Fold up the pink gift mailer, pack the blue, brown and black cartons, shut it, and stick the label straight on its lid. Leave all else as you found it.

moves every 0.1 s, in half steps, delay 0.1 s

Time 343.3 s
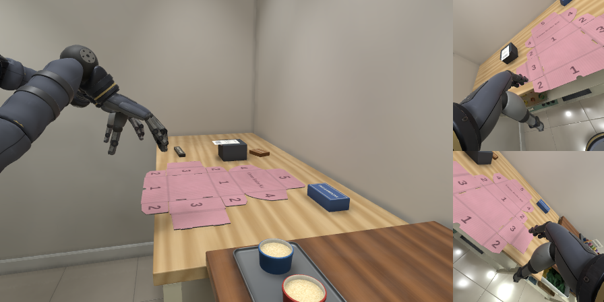C514 R446540421500600500592500539096t515488623i521606624m504606625r487607622l472604602e402532345 L408551503500600500408500461096t515512623i521394624m504394625r487393622l472396602e344517561

hold
R500494500 L500494500
R500482500e500482500 L500482500e500482500
R500466500e500464500 L500466500e500464500
R498452499e502454501 L500452500e500454500
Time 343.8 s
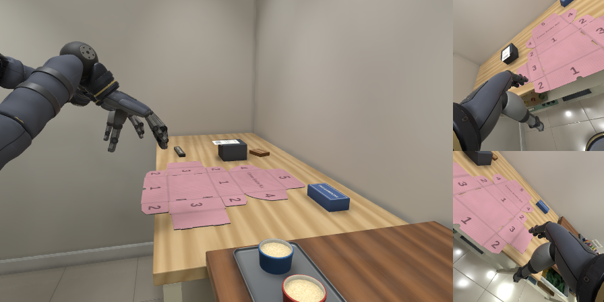C514 R446536421500600500592500539096t515488623i521606624m504606625r487607622l472604602e402528345 L409546503500600500408500461096t515512623i521394624m504394625r487393622l472396602e344513561

R498448499e505454504 L498448499e502454501
R500452500e503456503 L500452500e502456501
R500458500e500460500 L500458500e500460500
R500462500e500460500 L500460500e500460500
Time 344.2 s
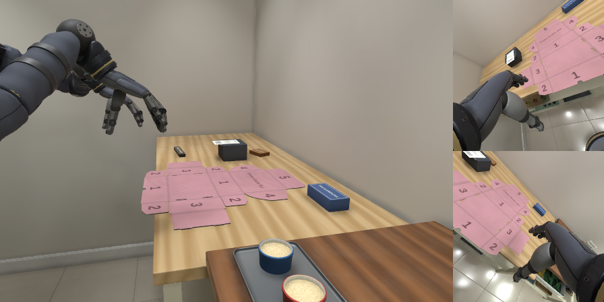C514 R446525421500600500592500539096t515488623i521606624m504606625r487607622l472604602e403519346 L408536503500600500408500461096t515512623i521394624m504394625r487393622l472396602e344504561

R500462500e500462500 L498462499e500462500
R500470500e496464499 L498470499e498466499
R500484500e493476496 Le496478501
hold
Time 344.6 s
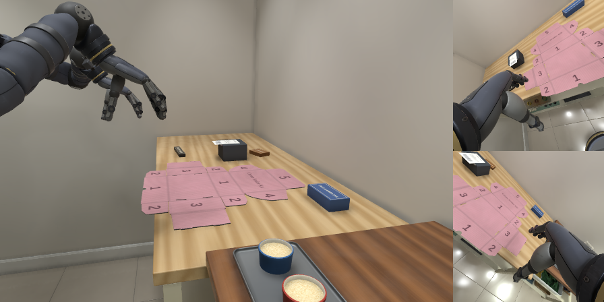C514 R446519421500600500592500539096t515488623i521606624m504606625r487607622l472604602e402512345 L408530503500600500408500461096t515512623i521394624m504394625r487393622l472396602e344497561

hold
L502498501
hold
hold
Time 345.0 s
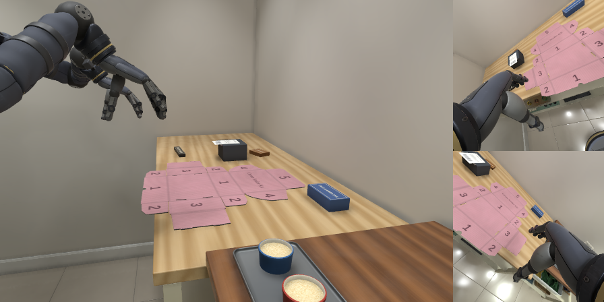C514 R446520421500600500592500539096t515488623i521606624m504606625r487607622l472604602e402512345 L408530503500600500408500461096t515512623i521394624m504394625r487393622l472396602e344497561

B507500496
B520500488
B536499478
R512506502 B548499470
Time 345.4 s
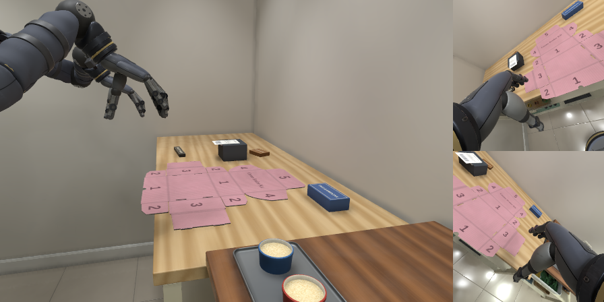C514 R451518419501600500593499536096t515488623i521606624m504606625r487607622l472604602e406512345 L416529502501600500407501464096t515512623i521394624m504394625r487393622l472396602e355497563

B556498466
B558498465
L499498497 B556498466
B549499472
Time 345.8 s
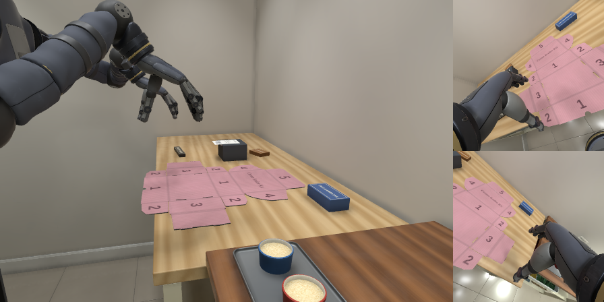C514 R473520413500600500596500526096t515488623i521606624m504606625r487607622l472604602e419512344 L447530499500600500404500474096t515512623i521394624m504394625r487393622l472396602e390497566

B538499478
B523500486
R493496502
L489496501
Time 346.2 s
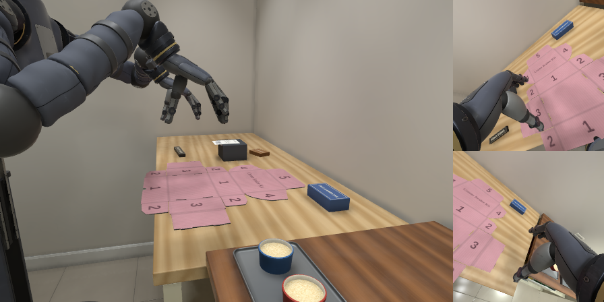C514 R483520410499600500598501522096t515488623i521606624m504606625r487607622l472604602e425512343 L461531497499600500402499478096t515512623i521394624m504394625r487393622l472396602e407497566

hold
L496498501
hold
hold
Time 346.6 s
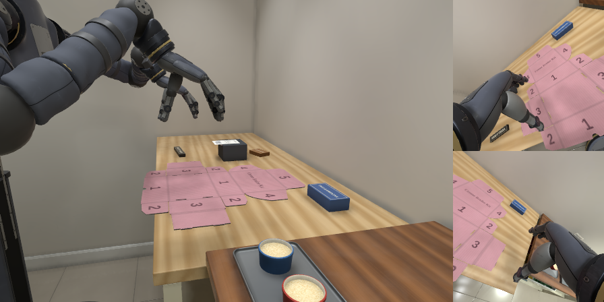C514 R481519410500600500598500522096t515488623i521606624m504606625r487607622l472604602e425512343 L459530497500600500402500478096t515512623i521394624m504394625r487393622l472396602e406497566

hold
hold
R497500501t500501501i500499501m500498500r500498500l500499501 L497500503t500499500i500501500m500502500r500502500l500501501
R501506503500498500500t500510501i500490501m500490500r500490500l500493504 L502502507500502500500t500490501i500510501m500510500r500510500l500507504
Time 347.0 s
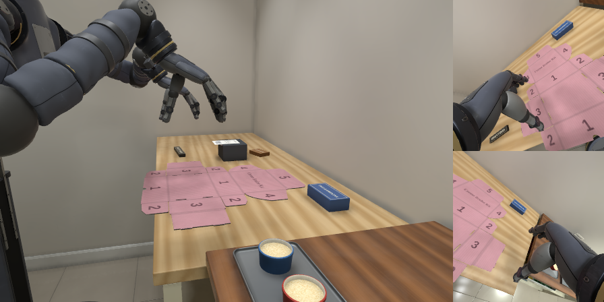C514 R482519410500600500598500522096t515488623i521605624m504606625r487606622l472604602e425512343 L459530497500600500402500478096t515512623i521395624m504394625r487394622l472396602e406497566

R506512506497496501500t500507502i500495501m500496500r500493500l500495503 L504508512501502503500t500494502i500503501m500502500r500507500l500504502
R509518510497494503500t500521503i500489502m500493500r500492500l500494503 L506510519501504503500t500478503i500511502m500508500r500508500l500506503
R518532517496490505500t500504500i500496500m500495500 L511520537502510505500t500495500i500505500
R523548525494486506500t500500499m500495500 L518530559504514508500t500500499i500503500m500505500
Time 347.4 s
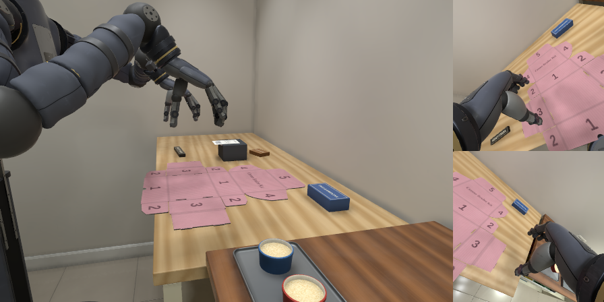C514 R484524412498600498596503527075t515505626i521594626m504597625r488596622l472597606e426513345 L461533502498600501402498482075t515495626i521406627m504403625r488404622l472405607e402496570

R530562536491482508500t500496499i500502499m500499500 L522542577503518510500t500506498i500498499m500501500
R535574541489478509500t500517500i500492501m500494500 L527548589504520512500t500487501i500506501m500506500r500501500l500499500
R539578541489476509500t500499500i500501500m500499500 L527550594504522512500t500500499i500501500m500501500
R537580540489476509500t500507500i500495500m500497500 L528550592504522512500t500493500i500503500m500503500
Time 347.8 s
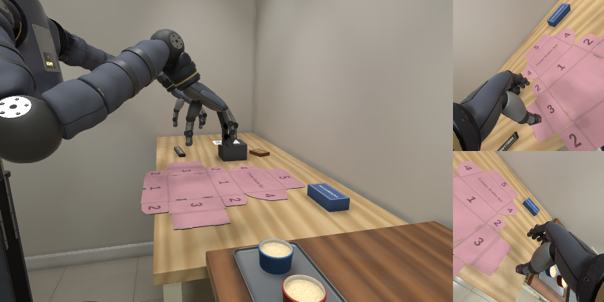C514 R491539420492599489591512541067t515509626i521590626m504592625r488595622l472596606e430517353 L466542520489599505401490496069t515493626i521409626m504408625r488405622l472405607e392494577

R534580537489478507500t500490499i500504499m500502500 L527552589506522513500t500508499i500497499m500498500
R528582535487480506500 L524556584507520511500e489490509
R521586530488484504500 L523570569509518510500
R514590526487490502500 L519584549511514510500
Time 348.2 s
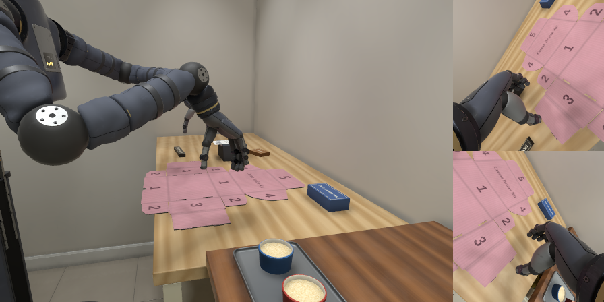C514 R497556427489597479583521552078t515500625i521594625m504594625r488595622l472596606e434521363 L471555538482598513402481510079t515500625i521406626m504406625r488405622l472404607e389493579

R504592518485496499500 L513598519515508507500
R500586513487498495500 L505598498516502503500
R498554506 L501562490510500501500
hold
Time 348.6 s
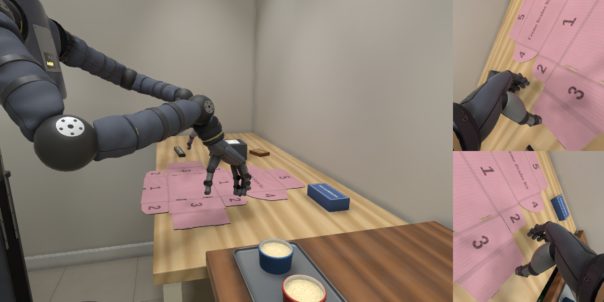C514 R498573430490595470582525552079t515500625i521594625m504594625r488595622l472596606e433526369 L473573540478595522404475511079t515500625i521406625m504406625r488405622l472404607e393501574

R498500499
hold
hold
L500500500
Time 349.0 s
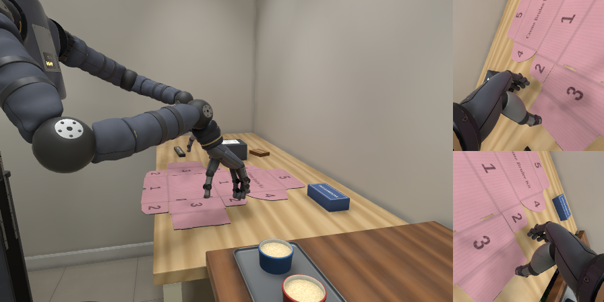C514 R497573430491595470582524552079t515500625i521594625m504594625r488595622l472596606e433526369 L473573540478595522404476511079t515500625i521406625m504406625r488405622l472404607e393501574

R501514503 L501516498
R502540507499500502500 L501544498502500501500
R501552509 L501552498
R500540506 L501540498
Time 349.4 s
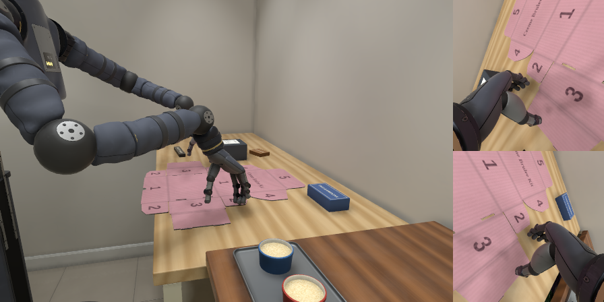C514 R498580431490595470582525552079t515500625i521594625m504594625r488595622l472596606e432528371 L473580540478595523404475511079t515500625i521406625m504406625r488405622l472404607e394504571

R499522502 L501520498
hold
Ri501502500 L497514501
Ri501502500 Li502498500
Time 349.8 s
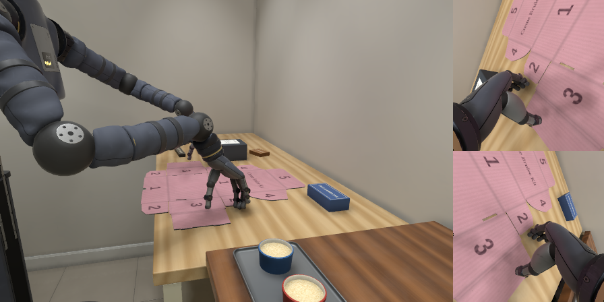C514 R498581432491595471582523552079t515500625i520593625m504594625r488595622l472596606e431528372 L473582540480595523403477511079t515500625i520407625m504406625r488405622l472404607e394505571

hold
R499510502i502503500 L498512499i502496500
R499508504 L499508496
R499506510i502504500 L501508490i502495500
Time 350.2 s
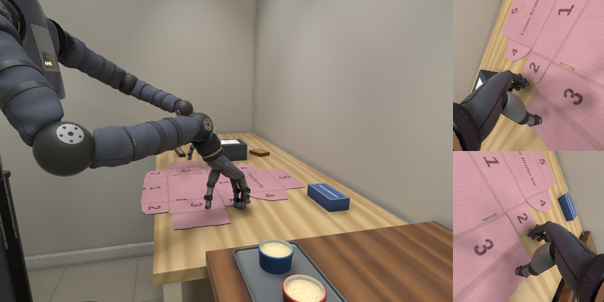C514 R498581432491595471582523552078t515500625i520592626m504594625r488595622l472596606e431528372 L473581540480595523403477511079t515501625i520408626m504406625r488405622l472404607e394505571

R497506516i503504500 L503508484i503495499
R495508513504500506500i503504500 L503510484493502502500
R496510505515500507500 L501512492483502501500i504495499
R499510497523500508500i503504499 L497510501477502499500
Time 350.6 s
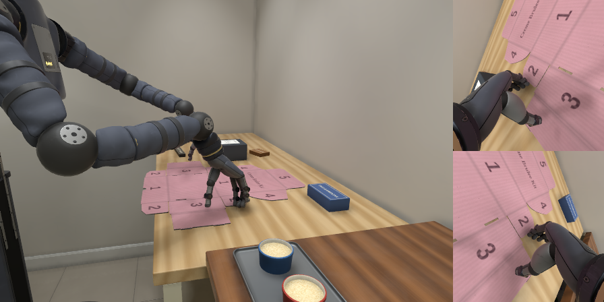C514 R498582434490596475582522553079t515500625i520593626m504594625r488595622l472596606e431529372 L474582538481597518403479512079t515501625i520407625m504406625r488405622l472404607e394505571

R499508497525498508500 L496508501475502498500e480494514
R499502497523498508500 L498502499475502498500i504495500e480492514
R500494500523498508500 L499494497473502497500
R499486504525498506500i504504500 L499488496474502495500i505495499
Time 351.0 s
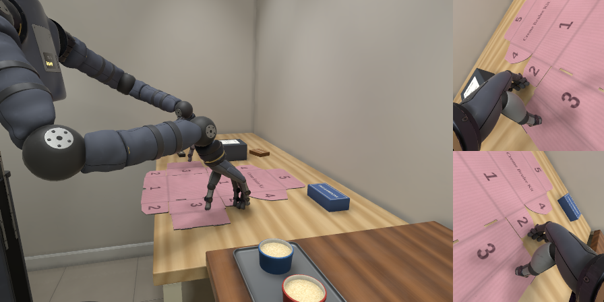C514 R498582433485599492581517556079t515500625i520593625m504594625r488595622l472596606e428529367 L473582538484599501403484516079t515501625i520406626m504406625r488405622l472404607e389504574

R496482505529498508500 L500484494472502495500
R496480507529498508500 L501480492470502494500
R496480511527498507500i505505499 L503478486473502493500
R494480517523498506500 L502478482477502494500
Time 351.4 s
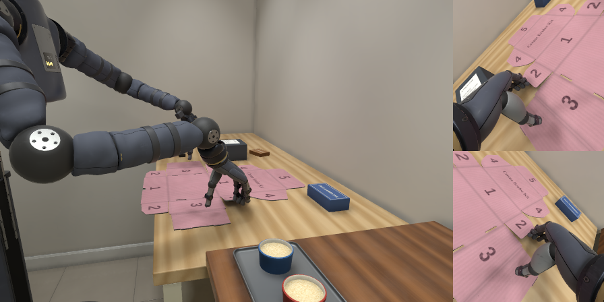C514 R498578433481598510581510558079t515500625i519592626m504594625r488595622l472596606e426529363 L474578538488598483402491517079t515501625i520407625m504406625r488405622l472404607e385503577

R493478521520496505500i506506499 L504478476480504495500i506494499
R491478527516496503500i506507499 L504478470482504496500i506493499
R489482532513496505500i507508499 L506480464485504499500
R492484535 L508482465i504495500
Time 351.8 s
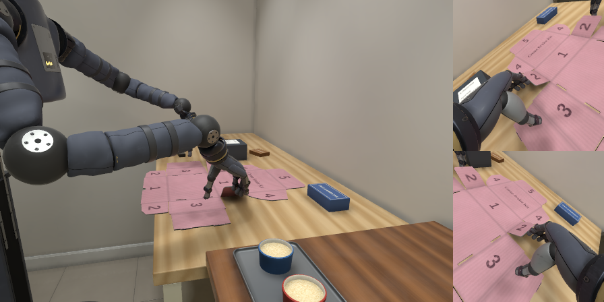C514 R496574438479595521581505559081t515500625i524598625m504594625r488595622l472596606e425529363 L474574533491595472402496518081t515501625i524402625m504406625r488405622l472404607e383504577

R493482538498498499500i502501500 L508482463502502501500i502498500
R490484543491498497500 L509486456510502501500i501500501
R488488549482496496500i500499500 L511490449518504504500i500502501e537494485
R488496553477494494500i499498500 L512496445523506506500i499503501e548498476
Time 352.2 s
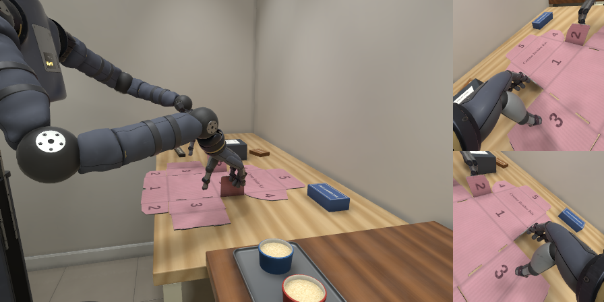C514 R494571447480597515580507560082t515500625i526598625m504594625r488595622l472596606e428530369 L476571524489597478402493520082t515501625i526401625m504406625r488405622l472404607e389503575

R490502556471494492500i499497501 L515500444528506505500i499503500e555502468
R490508556471496492500i498498501 L513510443530504506500i498503500
R488516555475496494500i498498500 L514516446528504505500
R488524547479494495500i498499500 L512524453521506505500i498501500
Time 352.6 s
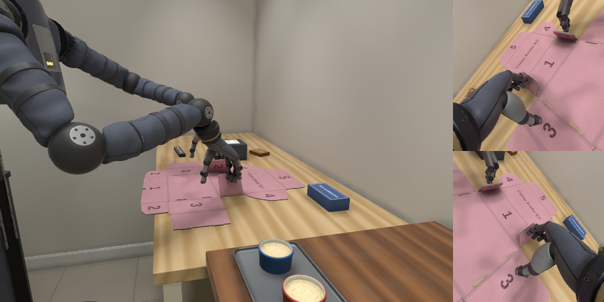C514 R492572458485599495578515560080t515500625i523595626m504594625r488595622l472596606e434530381 L479573513484599498403485521080t515501625i523405626m504406625r488405622l472404607e400505567

R492530537482494496500i498499500 L508530463518506504500i498501500
R495532528486496497500 L505532474514504503500i498500499
R496532518492498497500 L504532482
R497524509496500499500 L501524492504500501500
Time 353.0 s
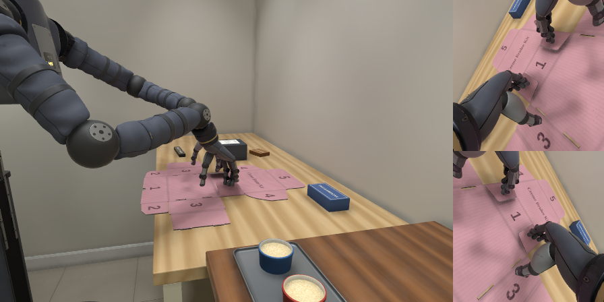C514 R491579464487598484577520561079t515500625i521593626m504594625r488595622l472596606e435530389 L481579508482598508404481522079t515501625i520407625m504406625r488405622l472404607e406508560

Ri500501499 L499512496
Ri501502499 L498506499i501498500
hold
R500506500i501502500
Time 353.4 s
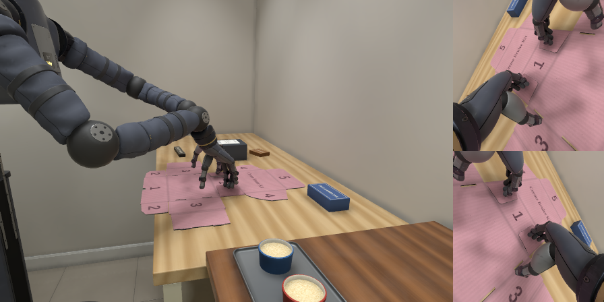C514 R491580464488598484577519560079t515500625i520593625m504594625r488595622l472596606e435530390 L481580507483598509404481521079t515501625i520407625m504406625r488405622l472404607e406508559

R498482495 L494482504i502497501
R494440485500500500500i502503500e513484475 L488440511500500500500
R486412466504504495500 L473412523500496494500
R467416442505506491500i501500501 L445416536499494489500
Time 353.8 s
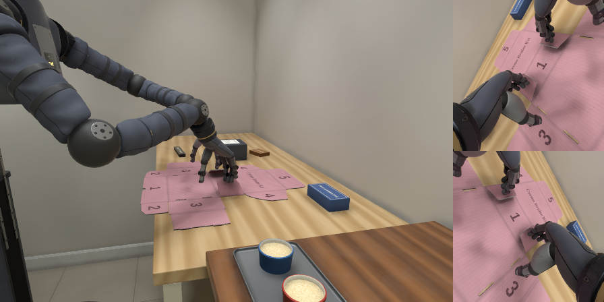C514 R490569461489598485578517560080t515500625i521596625m504594625r488595622l472596606e436528384 L479569510484598509404483520080t515501625i521404626m504406625r488405622l472404607e404504565

R458436420503508491500i500499501 L427436553501492490500i500501500e429462571
R460454406499508491500 L422454568504492493500
R469478399495506496500i499499500 L427480577506494500500
R479502396489504502500 L437504584508494507500
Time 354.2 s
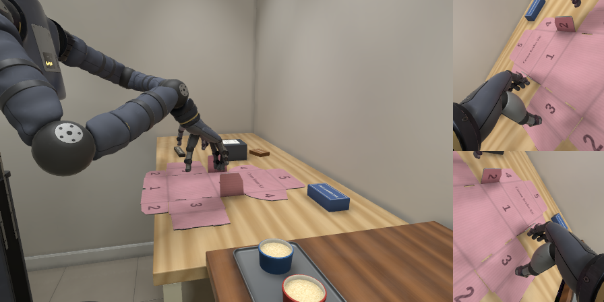C514 R482559442495599486582512555080t515500625i521595626m504594625r488595622l472596606e429527365 L463559523490599511402488515080t515501625i521405626m504406625r488405622l472404607e387497578

R486518394484504505500 L442518588511496510500
R486522392484504505500 L442522590513496511500
R484526393485504506500 L440526589511496510500
R482532397486504504500 L439532585511496510500
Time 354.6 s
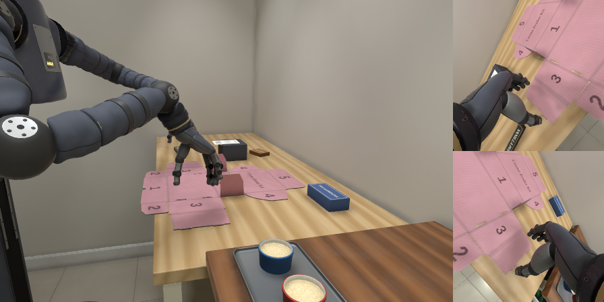C514 R478563419491596475583521551080t515500625i521594626m504594625r488595622l472596606e422521350 L450564542482597519403480510080t515501625i521405626m504406625r488405622l472404607e373492585

R482546405489502502500 L442546577508498507500
R478564414 L445564568
R483558439 L456558548501500503500e468490506
R491528471 L478530522
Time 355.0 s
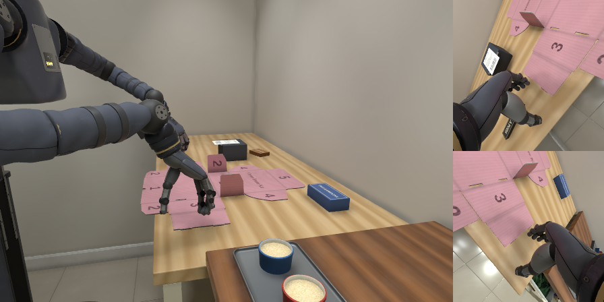C514 R474575401490595471583524549080t515500625i521594626m504594625r488595622l472596606e412516338 L438575557478595522403476508080t515501625i521405626m504406625r488405622l472404607e363489587

hold
hold
hold
hold
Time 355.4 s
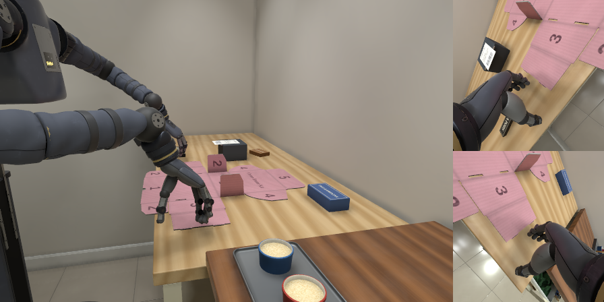C514 R474575400490595471584524549080t515500625i521594626m504594625r488595622l472596606e412516337 L438576558478595522403476508080t515501625i521405626m504406625r488405622l472404607e363489587

R497522503 L499526491
R494540504 L499548485500498500500
R496538505 L499538489
R499522504 L501512496
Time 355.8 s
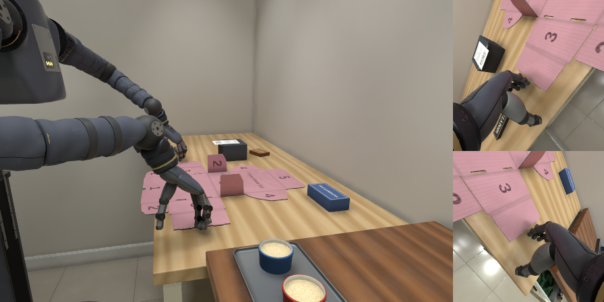C514 R473581401490595471584524549080t515500625i521594626m504594625r488595622l472596606e411518339 L438581555479595522403477508079t515501625i520408626m504406625r488405622l472404607e365492586

R499510502
R497510501 L498508499
R497508508i502501500 L501508492i501498499
R495508513501500504500 L503508486i502498499
